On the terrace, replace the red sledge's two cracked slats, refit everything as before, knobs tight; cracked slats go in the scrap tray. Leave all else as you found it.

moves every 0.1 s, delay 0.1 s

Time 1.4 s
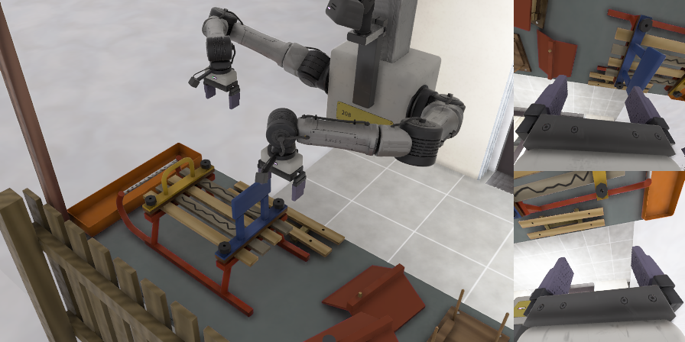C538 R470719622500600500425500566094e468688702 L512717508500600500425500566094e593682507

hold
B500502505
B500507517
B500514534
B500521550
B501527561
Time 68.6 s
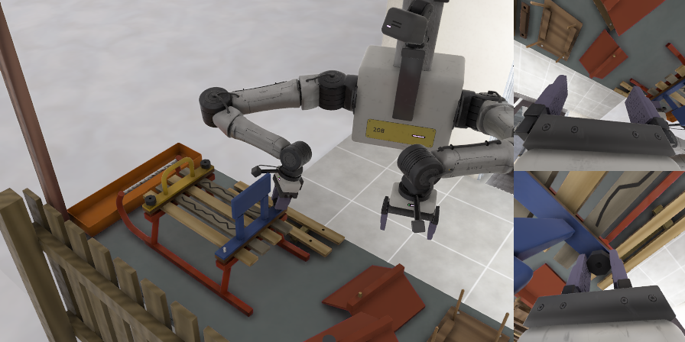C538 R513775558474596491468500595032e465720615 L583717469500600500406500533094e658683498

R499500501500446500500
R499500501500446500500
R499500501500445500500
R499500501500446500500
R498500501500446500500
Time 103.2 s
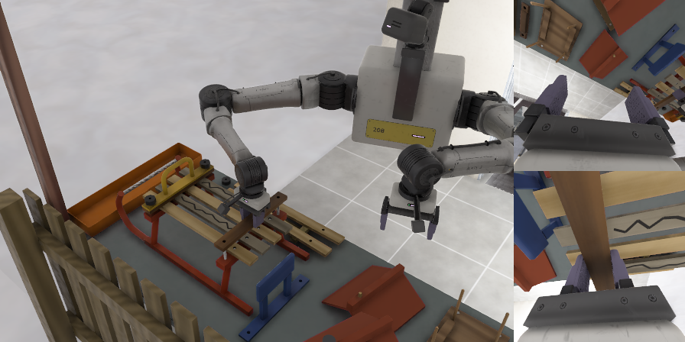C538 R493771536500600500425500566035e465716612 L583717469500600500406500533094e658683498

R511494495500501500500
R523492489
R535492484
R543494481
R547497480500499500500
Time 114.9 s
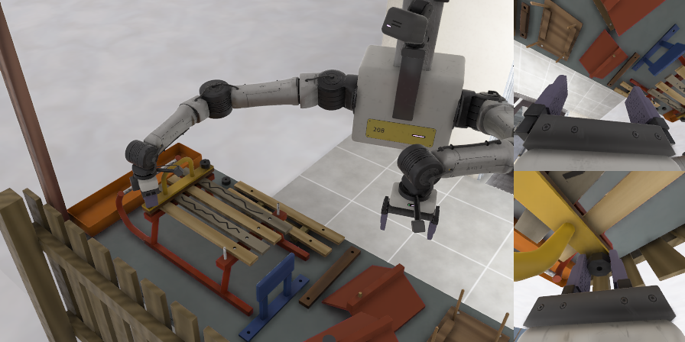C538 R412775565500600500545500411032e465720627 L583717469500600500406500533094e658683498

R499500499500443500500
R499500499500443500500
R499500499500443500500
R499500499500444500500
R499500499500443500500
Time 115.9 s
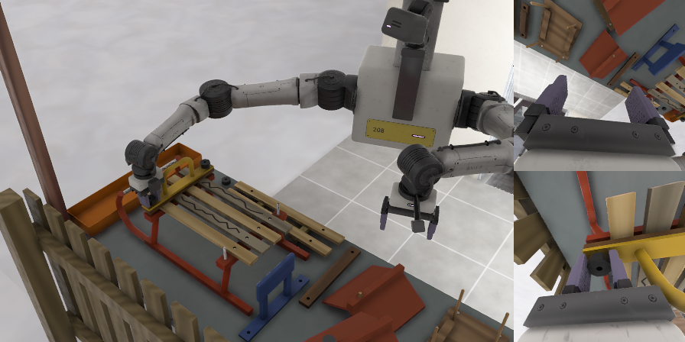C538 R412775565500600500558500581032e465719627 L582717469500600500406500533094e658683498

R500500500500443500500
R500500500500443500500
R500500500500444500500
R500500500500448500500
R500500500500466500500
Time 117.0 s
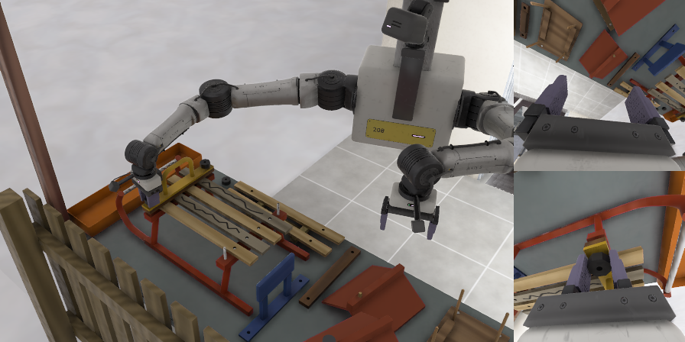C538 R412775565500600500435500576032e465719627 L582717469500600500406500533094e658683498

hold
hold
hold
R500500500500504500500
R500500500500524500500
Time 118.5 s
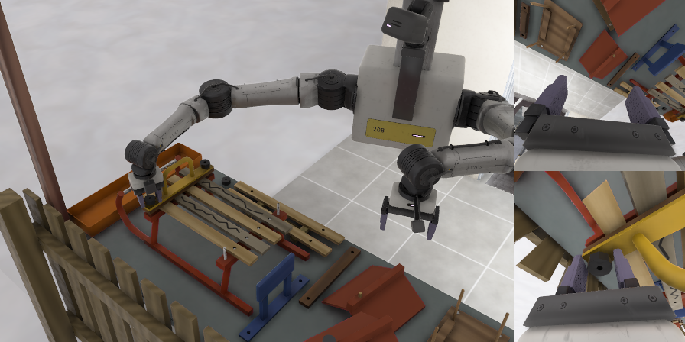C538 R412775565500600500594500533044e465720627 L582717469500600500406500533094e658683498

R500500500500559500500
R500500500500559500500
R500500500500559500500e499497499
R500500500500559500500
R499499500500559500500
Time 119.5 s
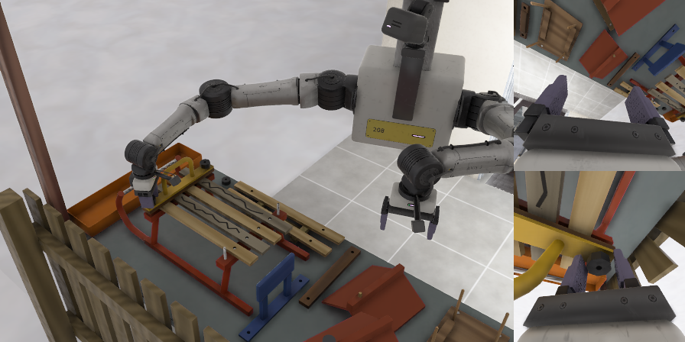C538 R412775565500600500477500403044e465720627 L582717469500600500406500533094e658683498

R500500500500555500479
R500500500500535500500
R500500500500514500500
hold
hold
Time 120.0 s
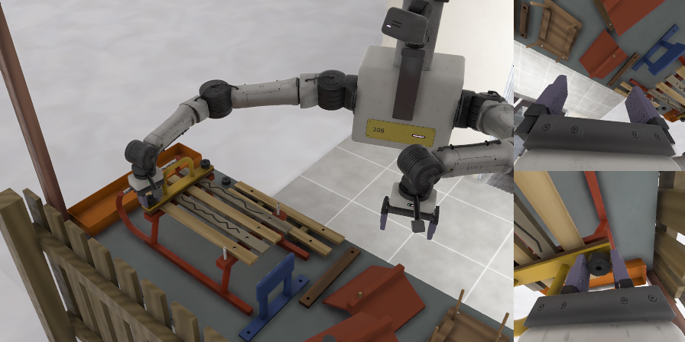C538 R412775565500600500424500435033e465720627 L582717469500600500406500533094e658683498

hold
R500500500500496500500
R500500500500476500500
R500500500500454500500
R500500500500444500500e500498500
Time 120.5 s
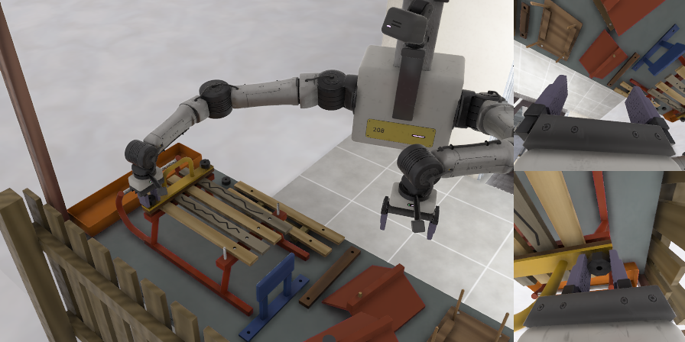C538 R412775565500600500440500420032e465720627 L582717469500600500406500533094e658683498

R500500500500442500500
R500500500500441500500
R500500500500441500500
R500500500500441500500
R500500500500441500500
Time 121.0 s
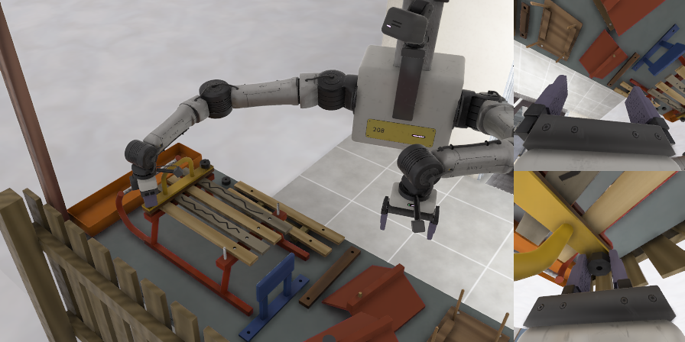C538 R412775565500600500541500409032e465720627 L582717469500600500406500533094e658683498

R500500500500441500500
R500500500500441500500e500498500
R500500500500441500500
R500500500500441500500
R500500500500441500500
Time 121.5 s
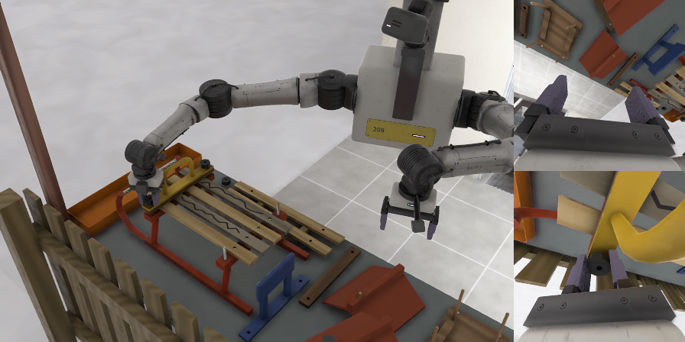C538 R412775565500600500600500493032e465719627 L582717469500600500406500533094e658683498

R500500500500441500500
R500500500500441500500
R500500500500441500500
R499500500500441500500
R499500500500440500500
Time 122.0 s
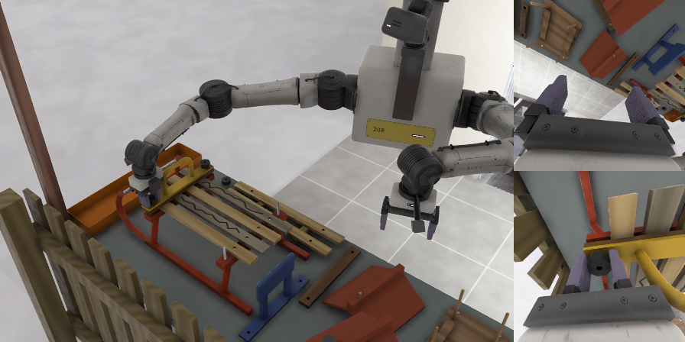C538 R412775565500600500555500584032e465720627 L583717469500600500406500533094e658683498

R499500500500441500500e500497500
R499500500500441500500
R499500500500441500500
R499500500500445500500
R499500500500465500500
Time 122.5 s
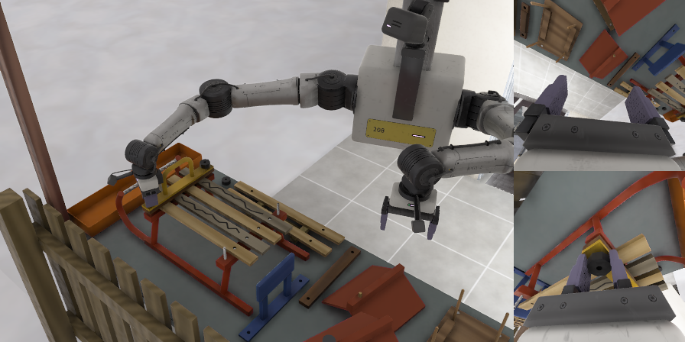C538 R412775565500600500453500588032e465719627 L583717469500600500406500533094e658683498

hold
R499500500500498500500
hold
R499500500500500500512
hold
hold
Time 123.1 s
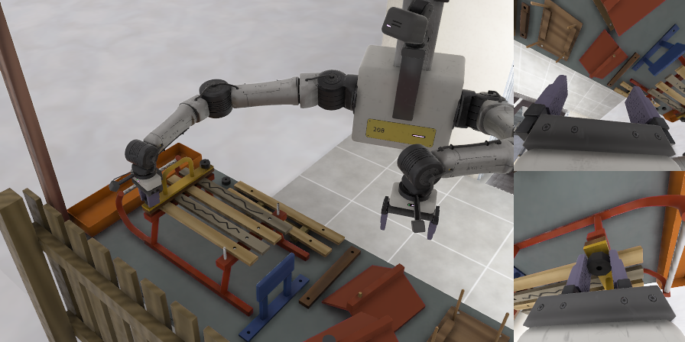C538 R412775565500600500435500576032e465719627 L583717469500600500406500533094e658683498

hold
hold
hold
R501500500500504500500
R500500500500524500500
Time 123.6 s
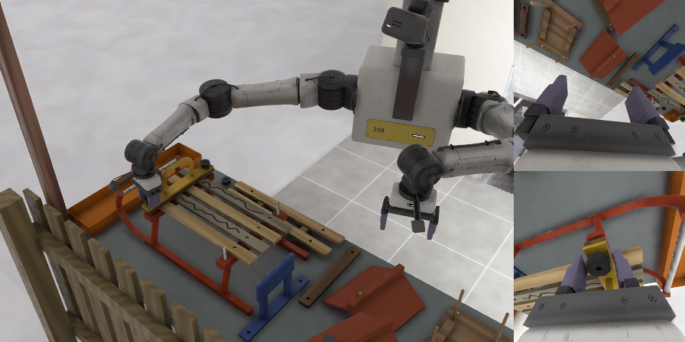C538 R412775565500600500435500576044e465719627 L583717469500600500406500533094e658683498

R500500500500546500500
R500500500500557500500
R500500500500559500500
R500500500500558500500
R500500500500559500500e500498500
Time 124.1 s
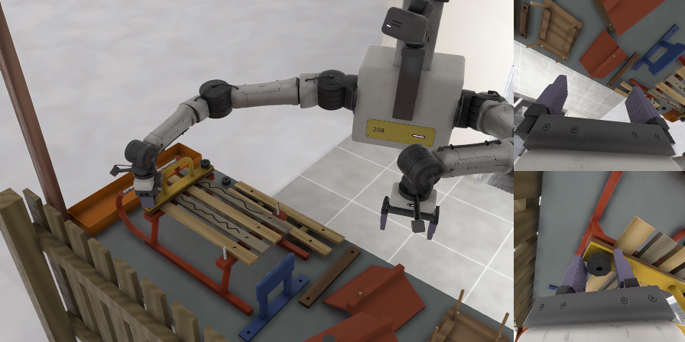C538 R412775565500600500516500599044e465720627 L582717469500600500406500533094e658683498

R500500500500559500500
R500500500500559500500
R500500500500559500500
R500500500500559500500
R500500500500559500500
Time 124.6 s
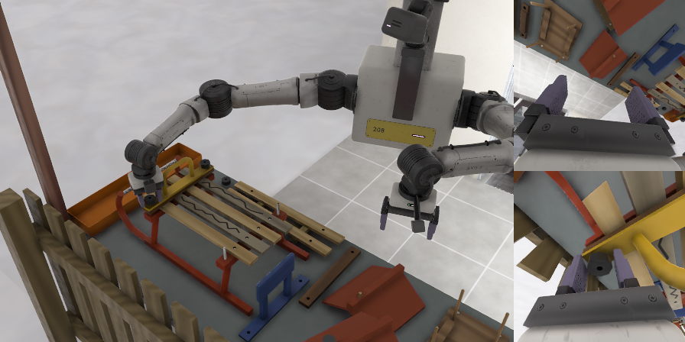C538 R412775565500600500594500534044e465720627 L582717469500600500406500533094e658683498

R500500500500559500500
R500500500500559500500
R500500500500559500500e500496501
R500500500500559500500
R500499500500559500500
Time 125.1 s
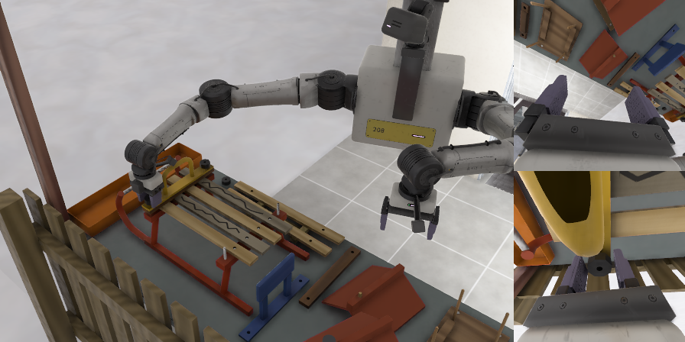C538 R412775565500600500575500434044e465719627 L583717469500600500406500533094e658683498

R500500500500559500500
R500500500500559500500
R500500500500559500500
R500500500500559500500
R500500500500559500500
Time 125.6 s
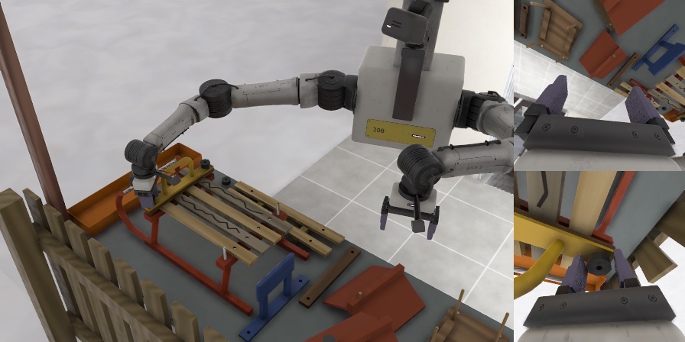C538 R412775565500600500478500403044e465719627 L582717469500600500406500533094e658683498

R500500500500556500479
R500500500500535500500
R500500500500513500500
hold
R500500500500500500500
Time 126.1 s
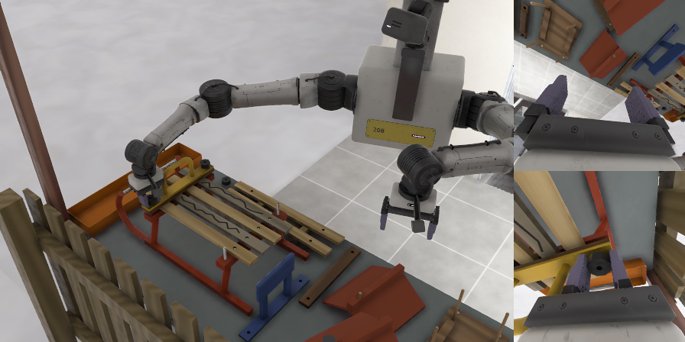C538 R412775565500600500424500435033e465720627 L583717469500600500406500533094e658683498

hold
R500500500500496500500
R500500500500476500500
R500500500500455500500
R500500500500444500500
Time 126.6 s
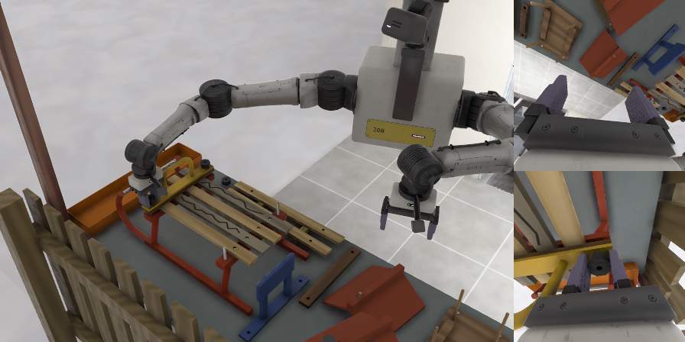C538 R412775565500600500441500420032e465720627 L582717469500600500406500533094e658683498

R500500500500441500500e500496500
R500500500500441500500
R500500500500441500500
R500500500500441500500
R500500500500441500500
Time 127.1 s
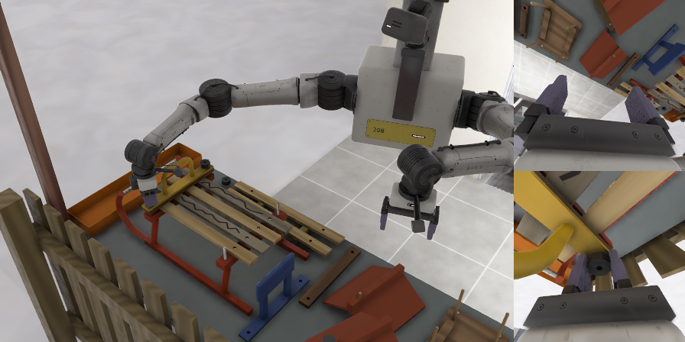C538 R412775565500600500541500409032e465719627 L582717469500600500406500533094e658683498

R500500500500441500500
R500500500500441500500
R500500500500441500500
R500500500500441500500
R500500500500441500500
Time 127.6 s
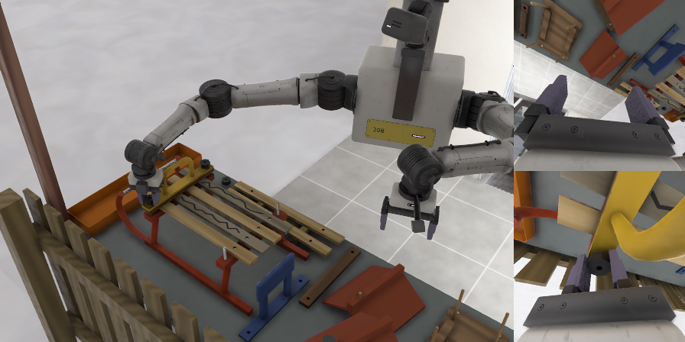C538 R412775565500600500600500493032e465719627 L582717469500600500406500533094e658683498

R500500500499441500500
R500500500499441500500
R500500500500441500500
R500500500500441500500e500498500
R500500500500441500500
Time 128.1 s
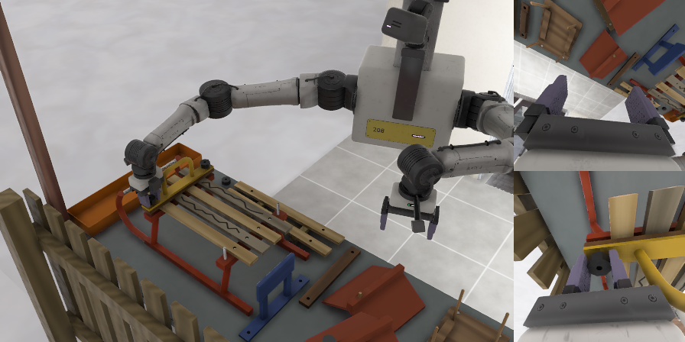C538 R412775565500600500554500584032e465720627 L582717469500600500406500533094e658683498

R499500500500441500500
R499500500500441500500
R499500500500441500500
R499500500500445500500
R500500500500465500500
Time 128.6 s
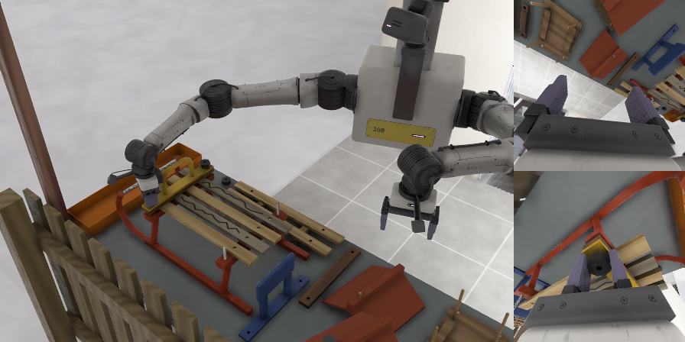C538 R412775565500600500453500588032e465720627 L583717469500600500406500533094e658683498

hold
R500500500500498500500
hold
R500500500500500500512
hold
hold
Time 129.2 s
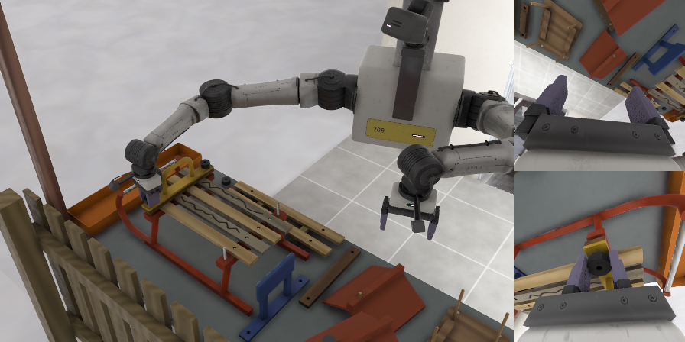C538 R412775565500600500435500576033e465720627 L583717469500600500406500533094e658683498

hold
R500500500500504500500
R500500500500524500500
R500500500500545500500
R500500500500556500500e499496499
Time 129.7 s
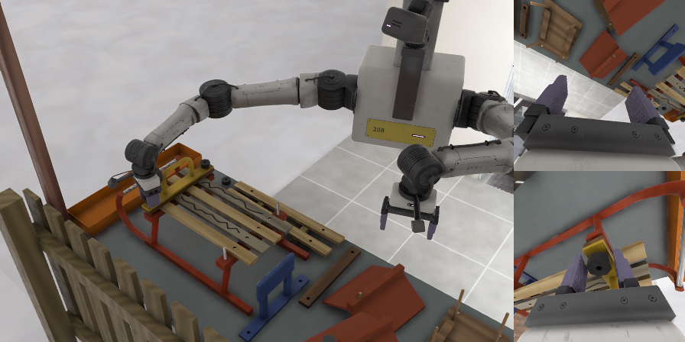C538 R412775565500600500454500589044e465720627 L582717469500600500406500533094e658683498

R500500500500559500500
R499500500500560500500
R500500500500559500500
R500500500500559500500
R500500500499559500500
